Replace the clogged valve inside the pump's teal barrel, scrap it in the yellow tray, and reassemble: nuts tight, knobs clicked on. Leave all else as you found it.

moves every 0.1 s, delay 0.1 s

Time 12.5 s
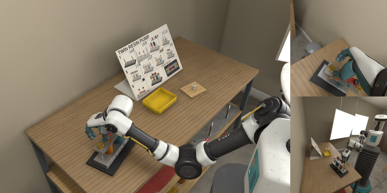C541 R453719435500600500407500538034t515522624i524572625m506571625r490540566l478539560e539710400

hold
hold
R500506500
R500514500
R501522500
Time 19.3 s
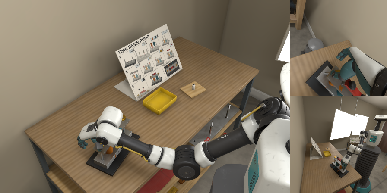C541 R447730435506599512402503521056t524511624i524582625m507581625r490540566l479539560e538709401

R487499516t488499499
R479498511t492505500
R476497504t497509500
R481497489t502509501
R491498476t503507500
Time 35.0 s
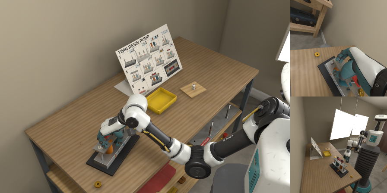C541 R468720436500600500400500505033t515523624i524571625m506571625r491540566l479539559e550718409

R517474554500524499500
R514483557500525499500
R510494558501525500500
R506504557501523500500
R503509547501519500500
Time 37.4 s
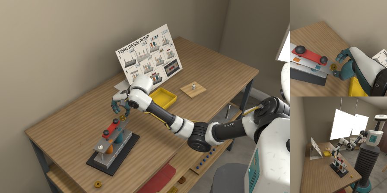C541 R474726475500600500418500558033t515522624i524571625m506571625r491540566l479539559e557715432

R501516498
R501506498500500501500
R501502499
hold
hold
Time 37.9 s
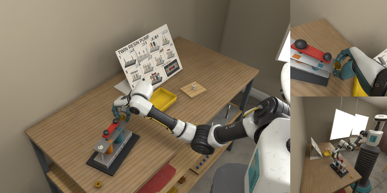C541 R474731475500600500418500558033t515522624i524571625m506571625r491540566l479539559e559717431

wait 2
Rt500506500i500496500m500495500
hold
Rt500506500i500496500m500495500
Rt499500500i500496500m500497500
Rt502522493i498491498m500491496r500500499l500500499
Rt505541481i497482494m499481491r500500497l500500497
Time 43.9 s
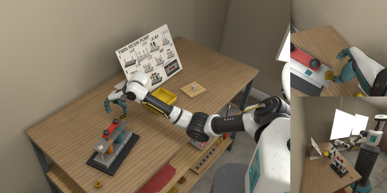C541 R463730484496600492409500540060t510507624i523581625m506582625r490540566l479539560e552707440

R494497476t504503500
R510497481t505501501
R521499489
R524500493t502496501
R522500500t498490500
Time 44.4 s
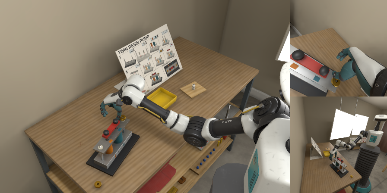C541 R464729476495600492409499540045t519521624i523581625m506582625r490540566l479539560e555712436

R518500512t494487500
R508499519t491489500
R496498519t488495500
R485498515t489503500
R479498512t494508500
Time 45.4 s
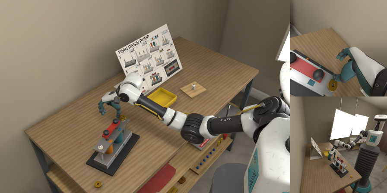C541 R460730478496600492409499540053t512514624i523581625m506582625r490540566l479539560e551709436

R524500493t503495501
R522500499t499489501
R520500508t494486501
R518500509t491488500
R518499500t489494500
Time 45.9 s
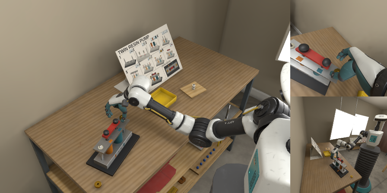C541 R470730477496600492409499541058t520509625i523581625m506582625r490540566l479539560e561713440

R514499491t495500500
R507498491t500504500
Rt502505500
Rt502504500
R501498499
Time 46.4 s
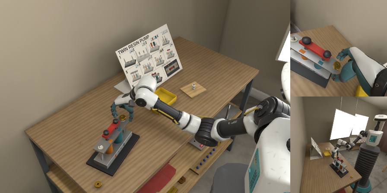C541 R474730475496600492409499541057t514510624i523581625m506582625r491540566l479539560e564715439

R500498500
R492499502
R484499505
R487499510
R495498513
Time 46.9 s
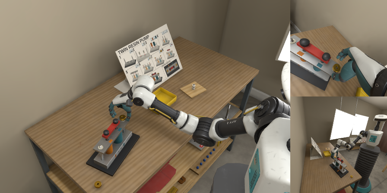C541 R470730477496600492409500540058t514509624i523581625m506582625r491540566l479539560e559713439

R495498514t500506500
R489497512t499509500
R482497511t500511500
R478497507t503513500
R478498492t505512500
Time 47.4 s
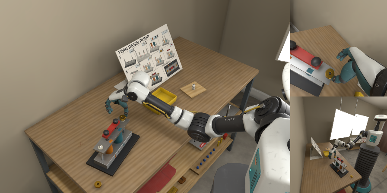C541 R465730484496600492408500540057t512510624i523581625m506582625r491540566l479539560e553707440

R486498478t502502500
R502498478t500497500
R517497486
R523498492t500497500
R523499496t498492501
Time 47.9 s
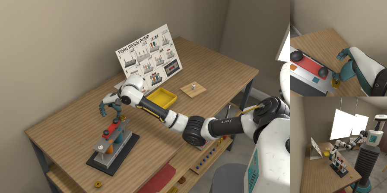C541 R462730477496600493409499540048t517519624i523581625m506582625r491540566l479539560e552710436

R520500505t494487501
R515500515t491486501
R503499520t487491499
R491499518t487499499
R481498513t492505499
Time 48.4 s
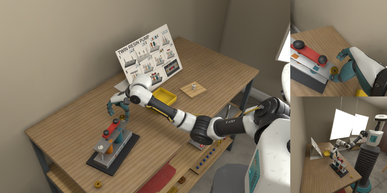C541 R469730481496600492409500541064t513503624i523581625m506582625r491540566l479539560e557710441

R479498507t498507500
R480497493t502506500
R487497479t505504501
R502497477t505503501
R517498484t505501501
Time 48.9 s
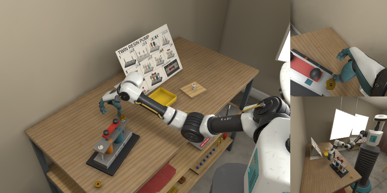C541 R459730479496600492409500540055t512511624i523581625m506582625r491540566l479539560e550708436

R524499491t503499500
R524500496t501492500
R520500506t496487500
R514500516t492487500
R503499519t488491500
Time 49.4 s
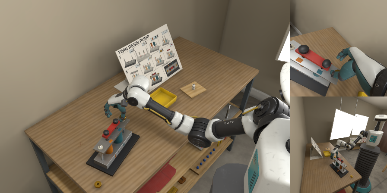C541 R468729476496600492409499541056t524511624i523581625m506582625r491540566l479539560e559712439

R491499518t487500500
R481498514t492505500
R478497508t497508500
R481497492t501508500
R487497478t504505500
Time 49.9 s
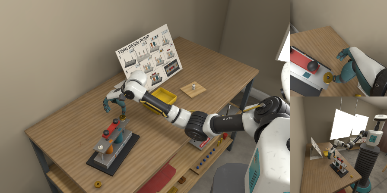C541 R462730484496600492409500540059t510508624i523581625m506582625r491540566l479539560e551706439

R502498478t505503500
R516498485t505500501
R524499492
R523500496t500492501
R521501505t496487501
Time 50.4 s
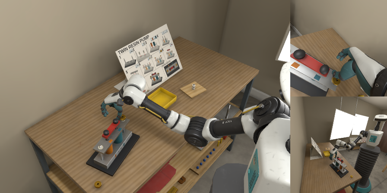C541 R464729476495600492409499541044t519522624i523581625m506582625r491540566l479539560e554711436

R515500515t491486500
R503499520t487489499
R491498518t486498499
R481498514t492504499
R478498508t498507500
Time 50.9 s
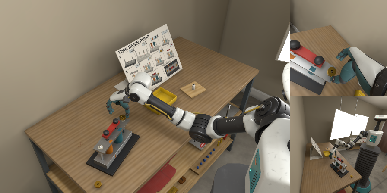C541 R467730483496600492409500541064t510503624i523581625m506582625r491540566l479539560e555709441

R480498493t501507500
R487497478t504505501
R503497477t505503501
R517498485t505501501
R524499492
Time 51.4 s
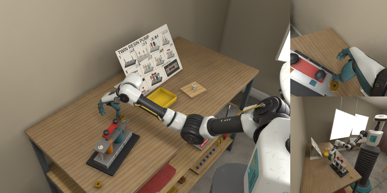C541 R460729478496600492409499540054t513513624i523581625m506582625r491540566l479539560e550708436

R524500495t500492500
R522501504t496487500
R519501510t492485500
R518499505t489490500
R517498494t489497500
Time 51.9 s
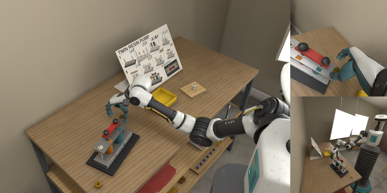C541 R471729478496600493409499541059t518508624i523581625m506582625r491540566l479539560e562713440

R511499490t498502500
Rt502505500
Rt503505500
hold
R501498499
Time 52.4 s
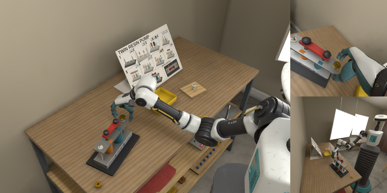C541 R474729475496600492409499541056t514511624i523581625m506582625r491540566l479539560e564715440

hold
hold
R502498499
hold
hold
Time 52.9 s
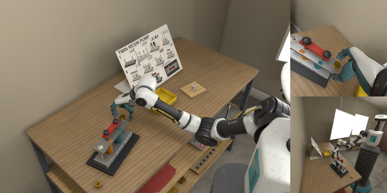C541 R474729476496600492409500540056t515511624i523581625m506582625r490540566l479539560e564715440

hold
R491498502
R483498505
R486498510
R495498513
R495498514t500505500
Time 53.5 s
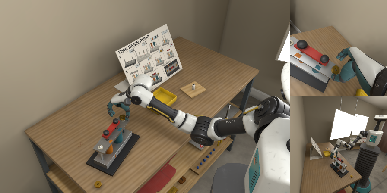C541 R470730478497600492409500540061t516506624i523581625m506582625r491540566l479539560e559712440

R489497512t499508500
R482497511t500510500
R478498507t502512500
R479498492t504510500
R486498478t502502500
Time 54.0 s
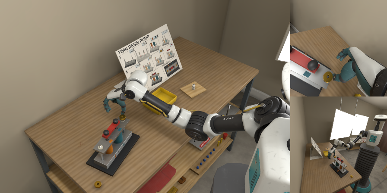C541 R462730484496600492408500540052t514514624i523581625m506582625r491540566l479539560e551706439

R502497477t501497500
R517497485
R523498492t500497500
R523500496t497492501
R522500506t493487501
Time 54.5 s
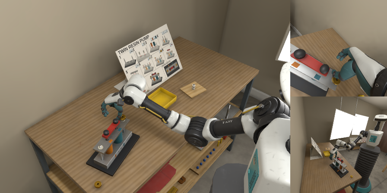C541 R465729476495600492409499541045t522522623i523581625m506582625r491540566l479539560e556712437

R518500517t490486501
R504499522t487490500
R489499520500500500500t488499499
R479498512t498503500
R478498504t503505500
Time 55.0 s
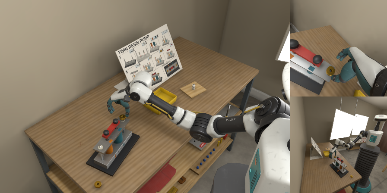C541 R467730484496600492409500541061t511506624i523581625m506582625r490540566l479539560e555708441

R481497490t504505500
R488497478t503503500
R501497477
R514498482
R523499489
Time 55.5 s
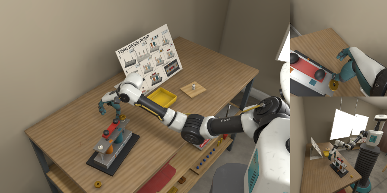C541 R461729477496600492409499541051t515516624i523581625m506582625r491540566l479539560e552710436

R526500494t499495500
R524500505502500499500t495494500
R519499512504500498500t494497500
R515499504505500497500t495499500
R512499491505500497500t498501500
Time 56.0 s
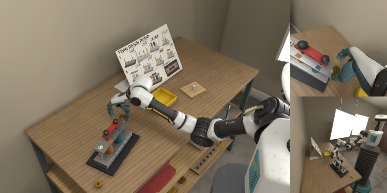C541 R471729478497600495409499541057t515510624i523581625m506582625r491540566l479539560e560714439

R507498487504499498500t501502500
R504498493
hold
hold
hold
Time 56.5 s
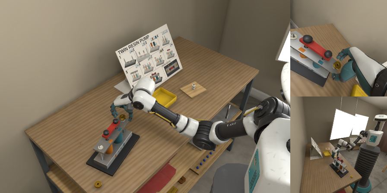C541 R474729475500600500409500541055t515511624i523581625m506582625r491540566l479539560e562716436

hold
hold
R500498498
hold
R500498498
hold
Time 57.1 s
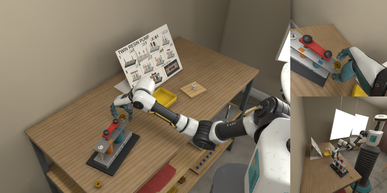C541 R474729475500600500409500541055t515511624i523581625m506582625r491540566l479539560e562716436

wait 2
Rt500505500i500495500m500495500
hold
Rt500505500i500495500m500495500
Rt500504500i500496500m500495500
Rt500504500i500496500m500495500
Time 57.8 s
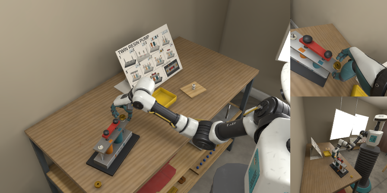C541 R474729475500600500409500541044t515517624i523575625m506576625r491540566l479539560e561716436

Rt500504500i500496500m500495500
Rt500504500i500496500m500495500
Rt500504500i500496500m500495500
Rt500504500i500496500m500495500
Rt500504500i500496500m500495500
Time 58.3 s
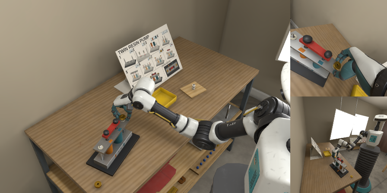C541 R474729475500600500409500541030t515523624i523569625m506567625r491540566l479539560e561716436

Rt500505500i500496500m500495500
Rt500505500i500496500m500497500
Rt500500499i500496500m500500499
Rt500504499i500499500m500497499
Rt500508498i500498499m500495498r500500499l500501498
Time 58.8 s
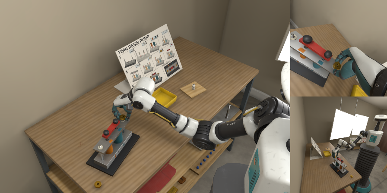C541 R474729475500600500409500541026t515525624i524566626m506565625r490540566l479539560e561716436

R501498499t501511498i499497499m500493498r500500497l500500497
R501497499500498500500t501509498m500495498
R500497499500493500500r500500497l501500497
R500497499500483500500r500500497
R501497499500472500500i500496499l501501498
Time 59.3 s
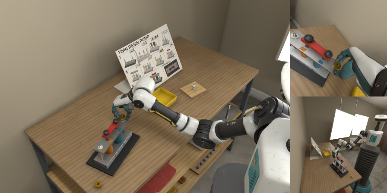C541 R474729475500600500406500535024t515526624i523566625m506565625r491540562l479539556e562716437

R501497499500465500500r499500497l500500498
R501497499500464500500t500510498m500494498l500500498
R501496499500472500500t500511498i499495499r500501497l500500498
R501494499m499493498r500501498l500501498
R501494498500496500500
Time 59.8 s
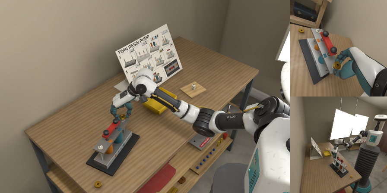C541 R474729476500600500402501482023t515527624i524565625m506565626r490540558l479540552e563709447

Rt501511497r500501499l500501499
hold
hold
R501491500r499501499l500501499
R502485502
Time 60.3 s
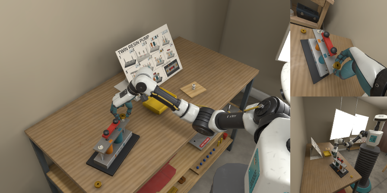C541 R474728475500600500402500481023t515527624i523565625m506564626r490541557l478541552e562708448

R510483511
R518489522
R525502533
R527518535
R520536526
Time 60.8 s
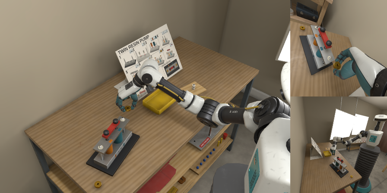C541 R483727488501600500402501481023t515527624i523565625m506564626r490542556l478542551e571703457

R511548513
R504555503
R501554500
R500545499
R501536499
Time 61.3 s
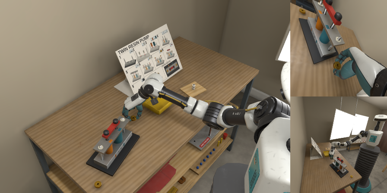C541 R485753492501600500402501481023t515527624i523565625m506564626r490542556l478542551e573709453

R501524499
R501516498
R501507498
hold
hold
